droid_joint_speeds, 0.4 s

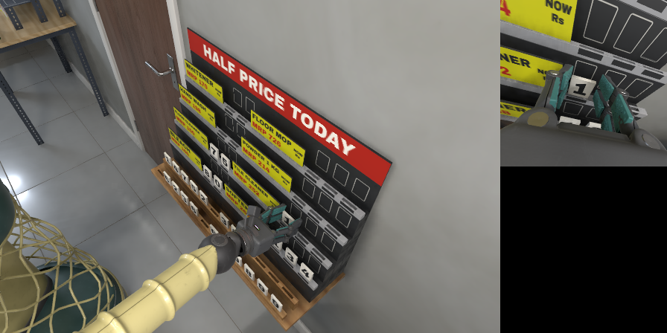R joints 95 23 67 87 3 12 97, 945 146 220, 62 71 -34, 76 -66 1, 49. Torso joints 656. Base. Camera 939 -358 989, -12 66 -74, 99 17 -1

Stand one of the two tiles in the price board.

[0.00, 0.00, 0.00, 0.00, 0.00, 0.00, 0.00, 0.61, 0.000, 0.000, 0.000, 0.000]
